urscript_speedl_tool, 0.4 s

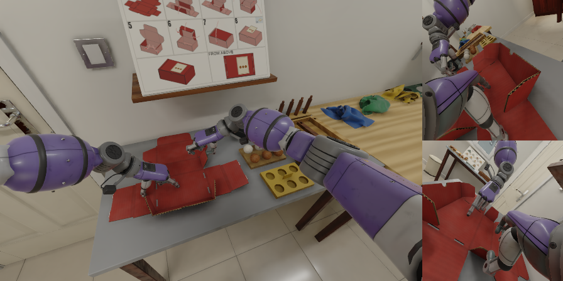R -43 473 443, -26 96 6, -95 -24 -21, 27, tips 16 18 106, 16 78 107, 6 44 75, -10 40 66. L -178 518 315, 0 100 1, -95 0 -31, 72, tips 15 13 122, 15 -104 124, 6 -44 74, -10 -40 66. Base. Head -15 42. Camera 531, 0 67 75, 100 0 0

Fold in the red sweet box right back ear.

speedl(in_tool([0.011, 0.098, 0.036, -0.24, 0.01, 0.01]), a=5) # right
rq_move(180) # right
set_thumb([0.000, -0.003, -0.001]) # right
set_index([0.000, 0.000, 0.000]) # right
set_middle([0.000, 0.000, 0.000]) # right
set_ring([0.000, 0.000, 0.000]) # right
speedl(in_tool([0.000, 0.000, 0.000, 0.00, 0.00, 0.00]), a=5) # left
rq_move(103) # left
set_thumb([0.000, 0.000, 0.000]) # left
set_index([0.003, 0.000, 0.000]) # left
set_middle([0.000, 0.000, 0.000]) # left
set_ring([0.000, 0.000, 0.000]) # left
set_base([0.000, 0.000, 0.000])
set_head([0.00, 0.00])
